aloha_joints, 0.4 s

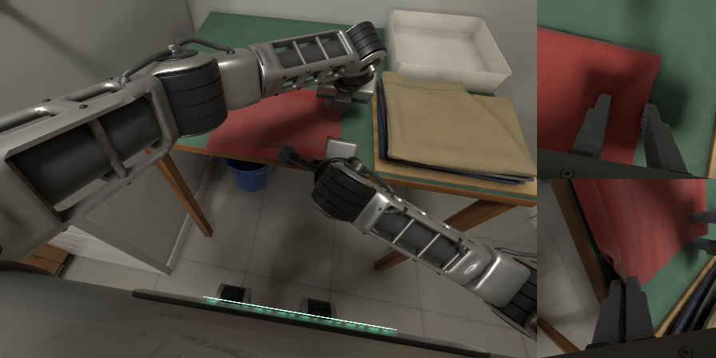R joints 28 24 -65 122 -10 -96 -20, 422 -75 803, 74 -7 -67, 67 -6 74, 3. L joints 73 -12 -82 43 -130 70 -124, 595 -86 804, 42 -2 -91, -6 -100 0, 30. Torso joints 354. Base. Head 9 58. Camera 108 10 1212, 52 8 -85, 15 -99 0
[1.268, -0.210, -1.436, 0.743, -2.273, 1.221, -2.171, 0.28, 0.492, 0.420, -1.142, 2.136, -0.176, -1.682, -0.344, 0.03, 0.354, 0.000, 0.000, 0.000, 0.150, 1.018]

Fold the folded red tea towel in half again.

[1.265, -0.212, -1.438, 0.738, -2.274, 1.216, -2.172, 0.28, 0.490, 0.420, -1.143, 2.136, -0.178, -1.681, -0.342, 0.03, 0.354, 0.000, 0.000, 0.000, 0.150, 1.017]
